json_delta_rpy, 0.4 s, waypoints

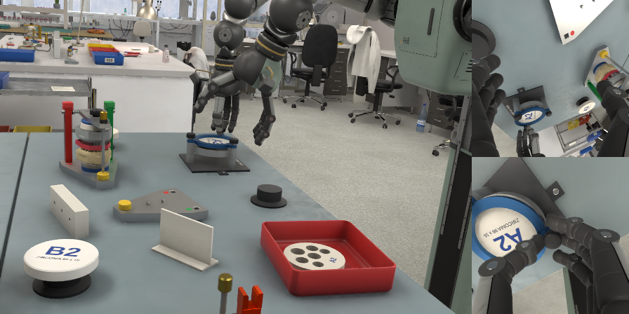R 580 -100 944, 1 0 -100, -38 -93 0, 16, tips 0 -15 144, 23 7 144, 0 19 147, -23 9 144. L 603 233 1034, 36 -22 -91, 93 2 37, 112, tips 0 66 145, 23 -64 147, 0 -64 147, -23 -64 146. Base. Camera 738 1217 1241, -15 -95 -27, -99 13 8

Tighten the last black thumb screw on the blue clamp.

{"right": {"position": {"x": -0.3, "y": -2.1, "z": 0.3}, "rotation": {"roll": 0.0, "pitch": 0.0, "yaw": -51.8}, "grip": 0.01, "thumb": {"thumb_x": 0.0, "thumb_y": 7.5, "thumb_z": -2.7}, "index": {"index_x": 0.0, "index_y": 1.0, "index_z": 1.0}, "middle": {"middle_x": 0.0, "middle_y": -9.4, "middle_z": -2.0}, "ring": {"ring_x": 0.0, "ring_y": 2.1, "ring_z": 1.3}}, "left": {"position": {"x": -0.2, "y": -0.6, "z": 0.4}, "thumb": {"thumb_x": 0.0, "thumb_y": -0.1, "thumb_z": 0.0}, "index": {"index_x": 0.0, "index_y": -0.4, "index_z": 0.0}, "middle": {"middle_x": 0.0, "middle_y": -0.8, "middle_z": 0.0}, "ring": {"ring_x": 0.0, "ring_y": -0.1, "ring_z": -0.1}}, "base": {"forward": 0.0, "left": -0.1, "turn_left": 0.0}}
